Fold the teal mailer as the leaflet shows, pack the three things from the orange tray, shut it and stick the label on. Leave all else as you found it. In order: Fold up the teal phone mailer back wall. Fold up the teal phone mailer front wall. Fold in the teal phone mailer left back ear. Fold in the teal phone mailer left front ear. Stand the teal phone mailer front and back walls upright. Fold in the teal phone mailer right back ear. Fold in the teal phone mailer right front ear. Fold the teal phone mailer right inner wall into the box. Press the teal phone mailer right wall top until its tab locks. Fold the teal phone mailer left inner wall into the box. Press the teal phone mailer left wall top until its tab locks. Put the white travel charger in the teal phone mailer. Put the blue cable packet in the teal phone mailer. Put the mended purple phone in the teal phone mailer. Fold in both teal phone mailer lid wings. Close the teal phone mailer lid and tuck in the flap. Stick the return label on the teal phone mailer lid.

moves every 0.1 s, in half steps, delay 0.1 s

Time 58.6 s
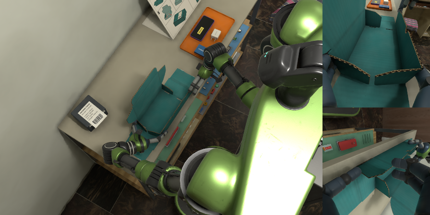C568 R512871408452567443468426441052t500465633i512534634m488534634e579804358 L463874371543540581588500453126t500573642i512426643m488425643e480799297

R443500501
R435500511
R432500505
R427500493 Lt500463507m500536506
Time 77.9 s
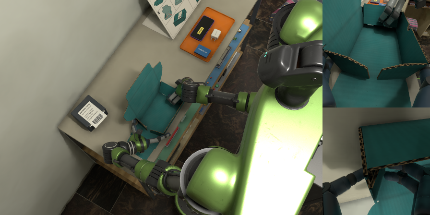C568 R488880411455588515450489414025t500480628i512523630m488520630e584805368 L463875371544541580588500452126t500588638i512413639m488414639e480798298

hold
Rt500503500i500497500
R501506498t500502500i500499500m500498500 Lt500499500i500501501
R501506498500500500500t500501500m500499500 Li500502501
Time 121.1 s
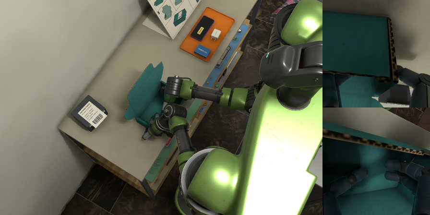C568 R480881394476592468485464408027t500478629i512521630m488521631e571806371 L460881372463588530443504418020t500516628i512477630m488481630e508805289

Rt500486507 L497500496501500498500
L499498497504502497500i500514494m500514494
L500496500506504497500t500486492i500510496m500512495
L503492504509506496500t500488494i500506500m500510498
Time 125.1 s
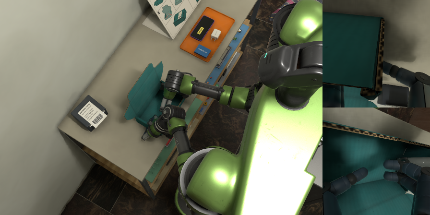C568 R476870392468585457481450415021t500481628i512519630m488518629e571806371 L459882371466588533442508419004t500509627i512488630m488489630e508806287

R442412481439532522500t500503501i500496501m500497501 Lt500494498
R438420472441530521500t500500501i500500501m500500501 L502498496t500497499i500503498m500505497
R425450449458520516500t500504498i500497499m500497499
R414482427475512509500t500501500i500499500m500499500 Lt500497499
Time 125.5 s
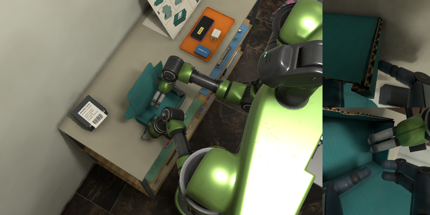C568 R466857388452564441476425438016t500483629i512516631m488516630e567806373 L459881371467588536441511420005t500510627i512487630m488488631e509805285

R417508417489504503500t500503499i500497499m500497499
R429520421t500498501i500500501m500501500
R444524434t500501500i500498500m500499500
R458526446t500499501i500500501m500500501
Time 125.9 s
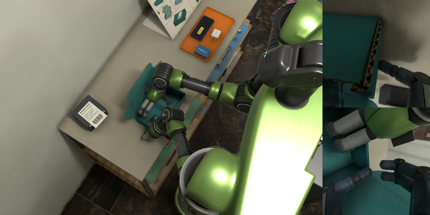C568 R454859376450561439476422442013t500484629i512514631m488515630e560805374 L459881371467588536441511420005t500510627i512487630m488488631e509805285

R474524464t500500501m500500501
R486526479i500501500
R496524491
R499522497
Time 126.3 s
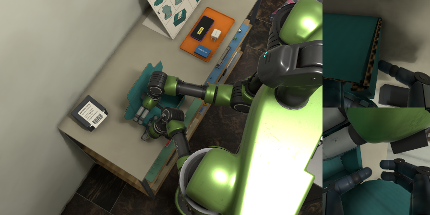C568 R450863371450561439476422442013t500484629i512514631m488515631e557805374 L459881371467588536441511420005t500510627i512487630m488488631e509805285

R501514498
hold
hold
Rt500495503
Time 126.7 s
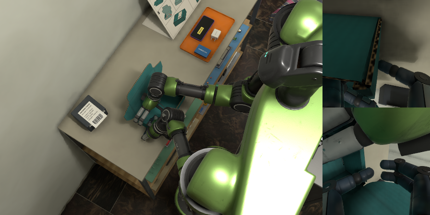C568 R450864371450561439476422442010t500488627i512515631m488515631e557805374 L459882371467588536441511420005t500510628i512487630m488488631e509805285

hold
Rt500493504
hold
Rt500492505
Rt500491505
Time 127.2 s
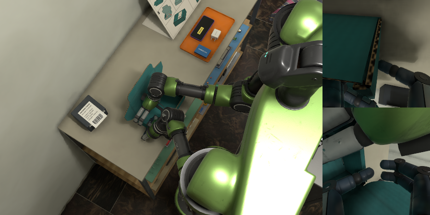C568 R450864371450561439476422442010t500488627i512515631m488515631e557805374 L459882371467588536441511420005t500510628i512487630m488488631e509805285

Rt500491505 L502498496
Rt500490505
hold
Rt500489506
Li500504497
Rt500489506 Lt500496498i500505497m500506496
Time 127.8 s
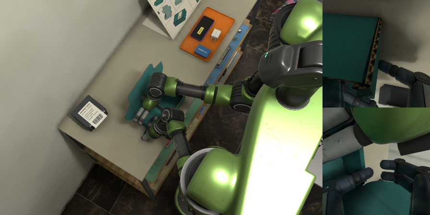C568 R450864371450561439475422442011t500486628i512515631m488515631e557805374 L459881371467588536441511420005t500510628i512487630m488488631e509805285

Rt500488506 Lt500495498m500507496
R504500502500498500500 Lt500498499i500503498m500503498
R508482506500496500500t500488506 Lt500501500i500500501m500500501
R526468527500494500500t500488505 L501498498t500502500i500498500m500498500
R555462559t500490504 L501496498t500503500i500497500m500497500
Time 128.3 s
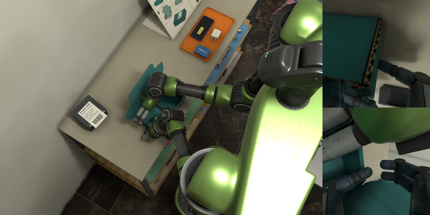C568 R451863372450562439476422442016t500481632i512515631m488515631e557805374 L459881371467588536441511420006t500511628i512487631m488487632e509806285

R579462582501498498500t500495500i500502500m500502500 Lt500501500i500499499m500499499
R587468587506502497500t500505497 L503494499t500502500i500498500m500499500
R581474577514508491500t500504496i500504500m500505500 L505492503t500510501i500492500m500492500
R573482563523510487500t500504497 L508488506499494502500i500493500
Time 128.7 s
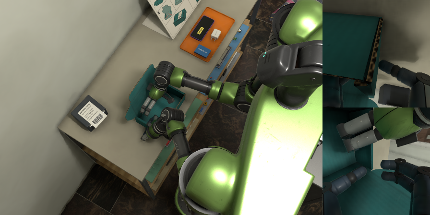C568 R461857384452563439475424440022t500477632i512516631m488516631e565806373 L459881371467588536441511420011t500513628i512485630m488485631e509806285

R564486554526514485500t500498498i500506500m500506500 L510470507t500509501i500494500m500493499
R558488549529514484500t500498499 L512442504497494501500
R557490546530516482500t500495499i500506500m500506500 L511416497
R557488546530516482500 L510402490i500499500
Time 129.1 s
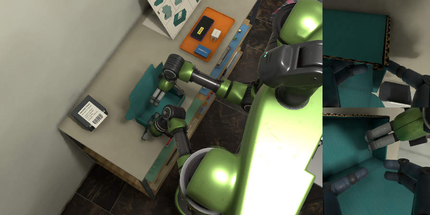C568 R471855393453574452465434433028t500477630i512522631m488522631e570806371 L461876372466588534443510418028t500523629i512478631m488478631e509806285

R558490544532516483500t500494500i500506500m500506500 L503410472500500496500t500504500i500496500m500496500
R557488546532516483500 L493430453503502490500
R557490546530516482500t500494500i500506500m500506500 L481450433503504486500t500506500i500494500m500494500
R555490545530516482500 L474462421503506481500i500496500
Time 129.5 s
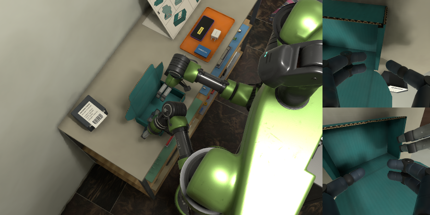C568 R481854401457585469454450427040t500471629i512528631m488528631e575806369 L461862367469589534443512418035t500526629i512475631m488475631e511806278

R555490545530516482500t500494503i500506503m500506503 L472468417503506481500t500506500i500494500m500494500
R555490545531514480500 L473468415504506480500i500496500m500496500
R547492539526512485500 L474470416505504482500t500506504i500494504m500494504
R532494526517508489500 L474468416505504482500
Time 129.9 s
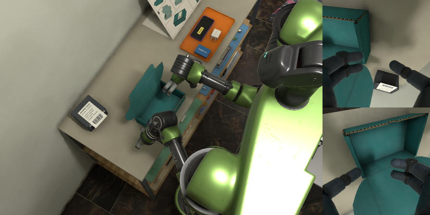C568 R489853409464592486444467424052t500465632i512533633m488534633e578805368 L457857355480591537442519421046t500532629i512469631m488469631e515805269

L473470418505504482500t500506507i500494507m500494507
L473470415503506481500
L477474429502506483500
L486482454
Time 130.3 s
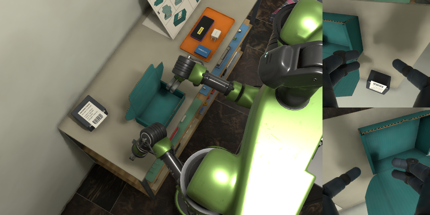C568 R492852411467594492441473424053t500464632i512534634m488534634e578805367 L453853342490591540443527423060t500539636i512462638m488462638e521804265

hold
hold
hold
hold
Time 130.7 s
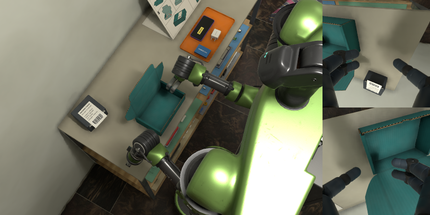C568 R492852411467594492441473424053t500464632i512534634m488534634e578805367 L451851338494591540443530424060t500539637i512462638m488462638e522804265

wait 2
R501494498 L501494498
R501480498e503482499 L501480498e500482500
R501462498e500464500 L501462498e500464500
R501444498e500448500 L501444498e500448500
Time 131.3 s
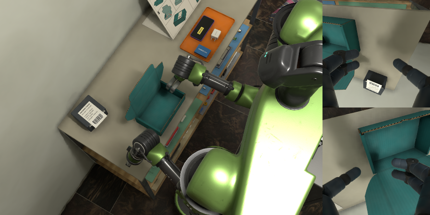C568 R492850411467594492441473424053t500464632i512534634m488534634e578804367 L451849338494591540443530424060t500539637i512462638m488462638e522802265

R503438499e500442500 L503438499e500442500
R503442499e503442499 L503442499e500442500
R503456499e503450499 L503456499e501450498
hold
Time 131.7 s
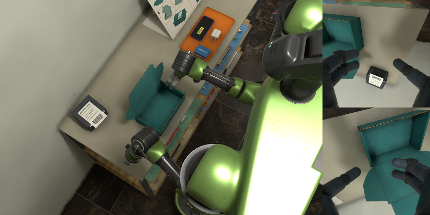C568 R492841411467594492441473424053t500464632i512534634m488534634e578795367 L451840338494591540443530424060t500539637i512462638m488462638e522794265

hold
hold
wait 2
Rt500492504i500508504m500508504
Rt500470508i500530508m500529508
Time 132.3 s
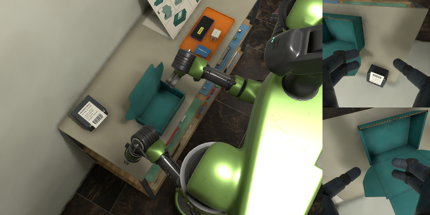C568 R492840411467594492441473424053t500464632i512534634m488534634e578793367 L451839338494591540443530424060t500539637i512462638m488462638e522792265

Rt500447502i500553502m500553502
Rt500443491i500557492m500557492
Ri500538489m500538489
Rt500481489i500519490m500519490
